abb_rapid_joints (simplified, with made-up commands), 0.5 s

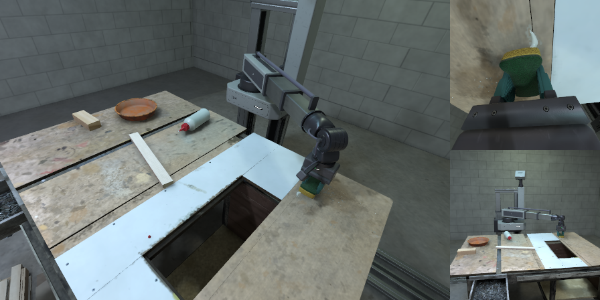R joints -54 134 134 0 -90 55, 439 542 20, 0 -1 -100, 0 -100 1, 39. Torso joints 416. Camera 1059 650 552, -62 -50 -60, -66 75 6
MoveAbsJ [-54.4,134.5,134.4,-0.2,-90.3,54.6], v10, fine, tool0;
g_MoveTo 39.4;
Set_torso [415.7];

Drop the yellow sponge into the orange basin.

MoveAbsJ [-55.6,144.7,144.7,-0.1,-90.1,55.7], v100, fine, tool0;
g_MoveTo 38.5;
